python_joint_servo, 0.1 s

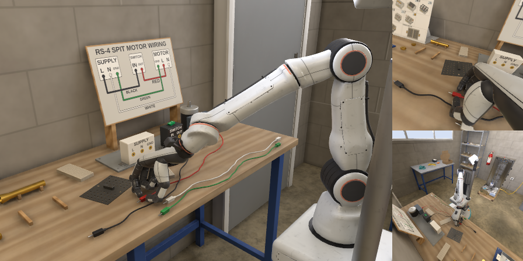R joints -41 2 121 -31 18 66, 499 409 849, -2 42 -91, 100 4 0, 7, tips 25 46 154, 25 88 157, 9 62 104, -14 57 93, -30 56 84. Torso joints 327. Base. Camera -216 930 1407, 64 -68 -36, -73 -68 -1
arm.servo_j([-0.724, 0.033, 2.116, -0.537, 0.309, 1.153])
arm.gripper.move(0.007)
arm.move_thumb(0.025, 0.046, 0.154)
arm.move_index(0.025, 0.088, 0.157)
arm.move_middle(0.009, 0.062, 0.104)
arm.move_ring(-0.014, 0.057, 0.093)
arm.move_little(-0.030, 0.056, 0.084)
torso.move(0.327)
base.move(0.000, 0.000, 0.000)

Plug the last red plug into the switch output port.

arm.servo_j([-0.723, 0.039, 2.121, -0.549, 0.300, 1.171])
arm.gripper.move(0.008)
arm.move_thumb(0.024, 0.046, 0.154)
arm.move_index(0.025, 0.087, 0.157)
arm.move_middle(0.009, 0.062, 0.105)
